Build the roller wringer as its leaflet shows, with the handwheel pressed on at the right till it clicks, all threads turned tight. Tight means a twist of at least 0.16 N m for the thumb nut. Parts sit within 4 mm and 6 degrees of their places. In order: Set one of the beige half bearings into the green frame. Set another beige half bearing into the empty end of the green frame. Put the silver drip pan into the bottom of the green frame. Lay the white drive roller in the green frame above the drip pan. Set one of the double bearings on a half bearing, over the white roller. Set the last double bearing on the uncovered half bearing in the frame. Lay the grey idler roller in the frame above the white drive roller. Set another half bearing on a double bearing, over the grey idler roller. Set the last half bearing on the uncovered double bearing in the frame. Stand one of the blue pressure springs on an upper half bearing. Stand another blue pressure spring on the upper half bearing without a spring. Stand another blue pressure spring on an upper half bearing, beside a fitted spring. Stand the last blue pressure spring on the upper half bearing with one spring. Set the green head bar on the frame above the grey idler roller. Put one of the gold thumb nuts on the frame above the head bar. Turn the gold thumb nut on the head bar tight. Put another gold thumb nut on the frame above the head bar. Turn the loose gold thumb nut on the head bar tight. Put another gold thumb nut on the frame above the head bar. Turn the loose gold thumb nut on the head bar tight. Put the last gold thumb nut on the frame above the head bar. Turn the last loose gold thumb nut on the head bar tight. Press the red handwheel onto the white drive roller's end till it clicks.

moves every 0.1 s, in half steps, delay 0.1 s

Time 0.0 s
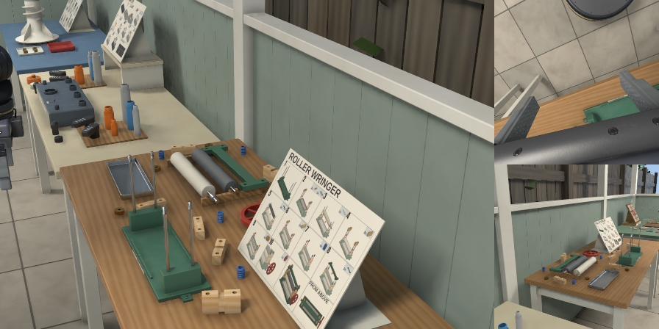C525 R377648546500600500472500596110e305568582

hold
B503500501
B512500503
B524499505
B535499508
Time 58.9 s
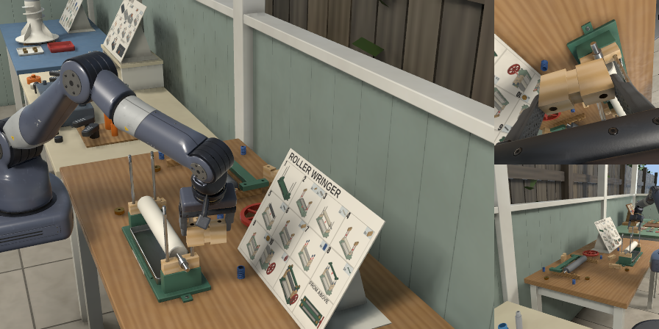C525 R475678556489589543403500475086e415601576

R450410543503482501500
R445432547501484502500
R445458547500486500500
R455476539500490500500
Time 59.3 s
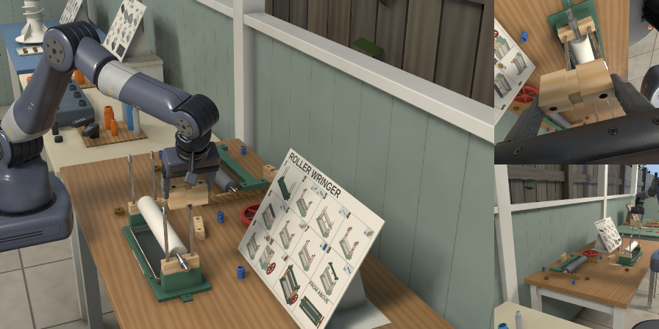C525 R463663566484589542407500464086e406587584

R471490524501494502500
R485498512501496502500
hold
hold
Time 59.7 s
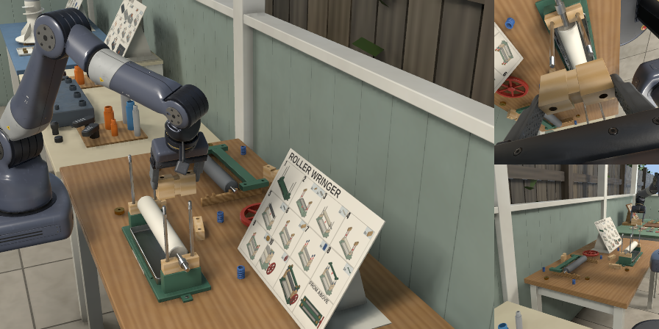C525 R460662569482589542408500461086e403584587

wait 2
R500510496497500499500
R499520492
R498520494499502498500
R499516498
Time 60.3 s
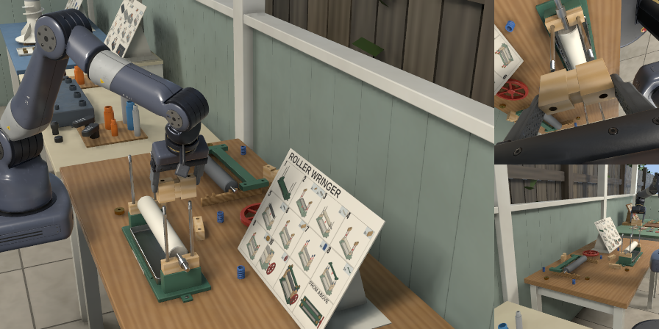C525 R460665568482590541408500461086e403585586

R500514500499500498500
R500516500
R498526501
R498538501
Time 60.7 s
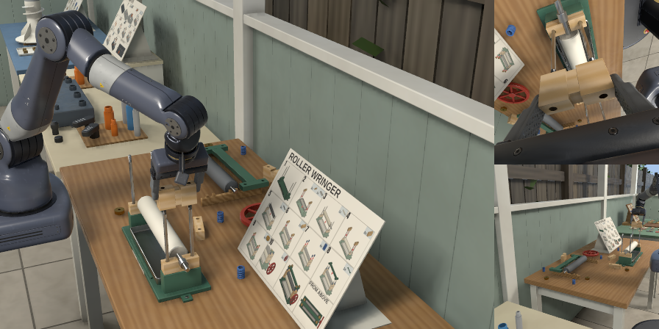C525 R460669567483590541408501461086e404586585

R498550501
R498560501
R498562501
R498562501
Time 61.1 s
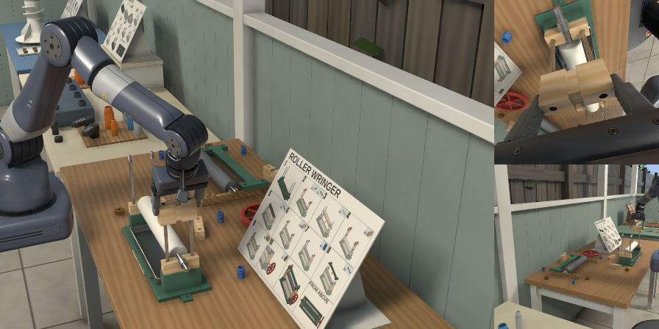C525 R460681567483590541408500461086e408590583

R499562503
R499560503
R498556501
R496548501
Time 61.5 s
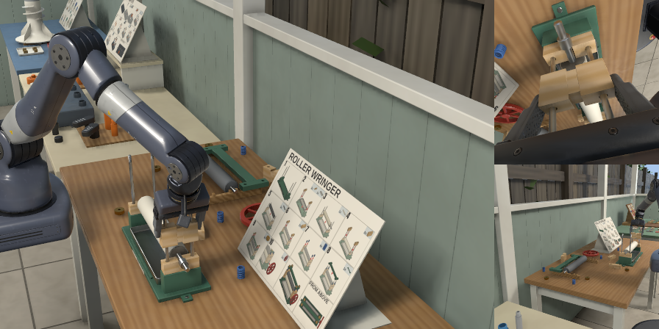C525 R460695567483590541408500461086e413595580

R496536501
R498524501
R498510501
R498502501
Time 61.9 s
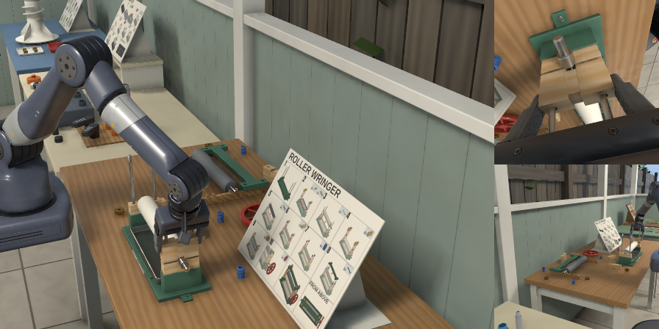C525 R460702567483590541408501461086e415598579

hold
hold
R496500501498500501514
hold
